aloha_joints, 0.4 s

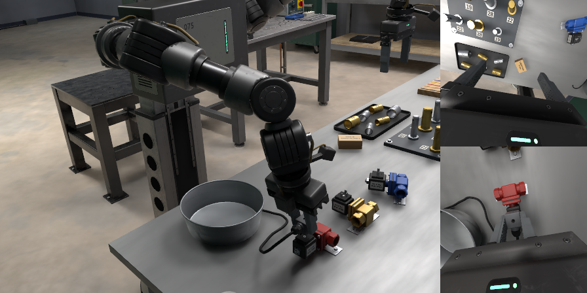R joints 101 23 -127 65 -51 33 -129, 657 -243 86, 1 27 -96, 100 -2 0, 28. L joints 130 33 -130 93 -72 32 144, 552 329 266, 0 0 -100, 0 -100 0, 110. Torso joints 703. Base. Camera 1058 -805 602, -67 60 -44, 69 72 -8
[2.266, 0.573, -2.275, 1.630, -1.256, 0.552, 2.510, 1.00, 1.762, 0.405, -2.214, 1.134, -0.883, 0.574, -2.247, 0.25, 0.703, 0.000, 0.000, 0.000]

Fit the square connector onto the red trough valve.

[2.267, 0.572, -2.275, 1.631, -1.256, 0.552, 2.511, 1.00, 1.749, 0.391, -2.225, 1.117, -0.880, 0.574, -2.256, 0.00, 0.703, 0.000, 0.000, 0.000]
